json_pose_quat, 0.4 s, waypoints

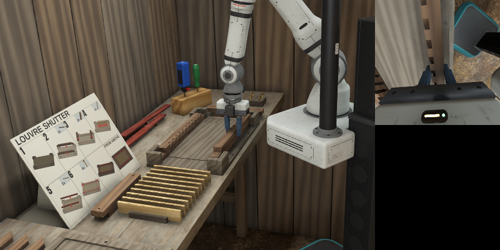R 292 238 54, -2 4 -100, -82 -57 0, 30. Base. Camera -1087 1289 769, 79 -49 -36, -55 -83 -7
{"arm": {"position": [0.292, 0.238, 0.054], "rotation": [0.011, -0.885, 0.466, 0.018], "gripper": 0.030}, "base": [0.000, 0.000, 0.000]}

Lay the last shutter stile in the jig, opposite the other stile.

{"arm": {"position": [0.289, 0.237, 0.038], "rotation": [0.000, -0.885, 0.465, 0.000], "gripper": 0.019}}
